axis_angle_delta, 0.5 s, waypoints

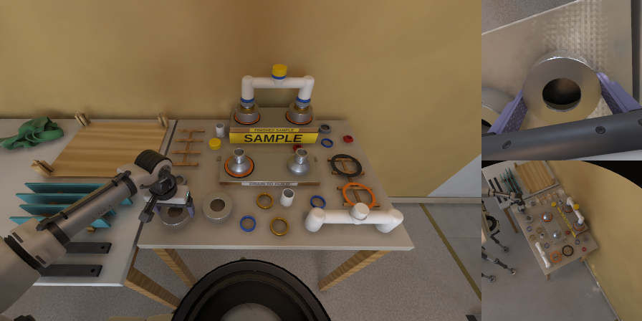R 528 246 829, 0 0 -100, -5 100 0, 92. Base. Camera 248 9 1420, 66 8 -75, 11 -99 0

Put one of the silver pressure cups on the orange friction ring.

position: 2.4 -1.9 4.6; gripper: 8.8
base: 0.0 0.0 0.0
